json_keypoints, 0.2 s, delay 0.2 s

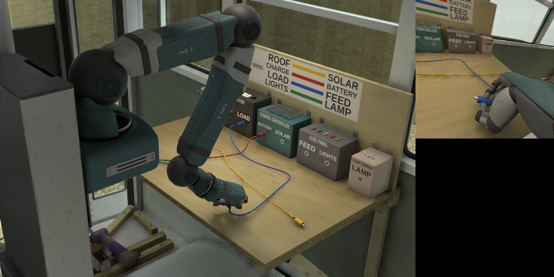R 408 -16 22, 34 37 -87, 74 -67 0, 2, tips 18 34 106, 19 57 108, 6 44 66. Base. Camera -416 -890 806, 58 68 -44, 76 -65 1
{"arm": {"points": [367.5, -60.9, 125.4, 399.8, -9.0, 21.6, 415.8, -23.4, 21.6], "thumb": [17.9, 33.9, 106.1], "index": [18.8, 57.0, 108.1], "middle": [6.1, 44.0, 66.2]}, "base": [0.0, 0.0, 0.000]}

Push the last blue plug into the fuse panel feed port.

{"arm": {"points": [368.9, -60.2, 128.5, 401.8, -9.0, 24.6, 416.7, -22.4, 24.7], "thumb": [18.9, 39.9, 103.1], "index": [20.1, 48.4, 103.4], "middle": [6.1, 44.4, 63.2]}, "base": [-0.1, 0.0, 0.000]}
